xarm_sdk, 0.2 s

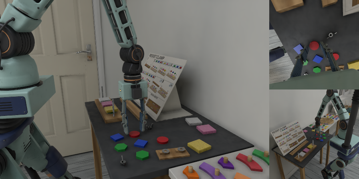R 416 18 36, 0 0 -100, 97 23 0, 51. Base. Camera 355 -714 386, 9 96 -26, 99 -10 -3
arm.set_servo_cartesian([416.4, 17.9, 36.4, -180.0, 0.0, 103.5])
arm.set_gripper_position(316)
base.move(0.0, 0.0, 0.0)

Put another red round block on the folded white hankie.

arm.set_servo_cartesian([416.4, 17.9, 27.4, -180.1, 0.1, 103.4])
